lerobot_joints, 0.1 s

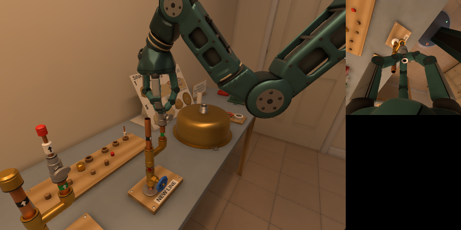R joints -26 29 110 -15 -106 -164, 485 172 277, -8 0 -100, -100 -2 8, 9, tips 0 -11 152, 13 7 152, -11 6 152. Torso joints 766. Base. Camera 212 510 467, 51 -74 -44, -82 -57 1
{"j1.pos": -25.9, "j2.pos": 29.1, "j3.pos": 110.4, "j4.pos": -14.6, "j5.pos": -106.1, "j6.pos": -163.7, "grip.pos": 6, "thumb_x.pos": 0.0, "thumb_y.pos": -10.6, "thumb_z.pos": 151.7, "index_x.pos": 13.0, "index_y.pos": 7.5, "index_z.pos": 152.2, "middle_x.pos": -10.6, "middle_y.pos": 6.1, "middle_z.pos": 151.7, "t1.pos": 765.6, "forward.pos": 0.0, "left.pos": 0.0, "turn_left.pos": 0.0}

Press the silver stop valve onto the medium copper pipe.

{"j1.pos": -24.8, "j2.pos": 27.0, "j3.pos": 110.2, "j4.pos": -13.0, "j5.pos": -103.4, "j6.pos": -163.0, "grip.pos": 4, "thumb_x.pos": 2.0, "thumb_y.pos": 6.3, "thumb_z.pos": 141.8, "index_x.pos": -12.0, "index_y.pos": -10.5, "index_z.pos": 133.3, "middle_x.pos": 12.4, "middle_y.pos": -2.9, "middle_z.pos": 136.7, "t1.pos": 765.4, "forward.pos": 0.0, "left.pos": 0.0, "turn_left.pos": 0.0}
